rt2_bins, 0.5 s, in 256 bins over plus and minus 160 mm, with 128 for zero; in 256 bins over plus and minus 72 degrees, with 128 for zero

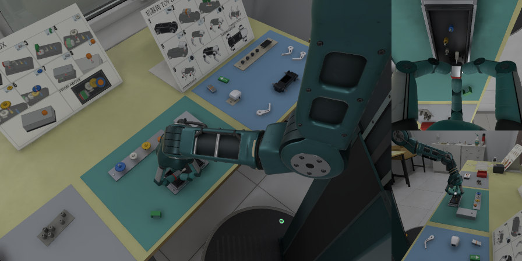R 303 -126 32, 8 9 -99, -29 96 6, 20, tips 0 -20 137, 17 10 137, -14 8 135. Base. Camera 197 265 745, 6 -61 -79, -100 -1 -7

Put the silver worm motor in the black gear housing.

0 128 127 124 123 132 131 247 128 128 128 129 128 128 128 128 128 128 128 128
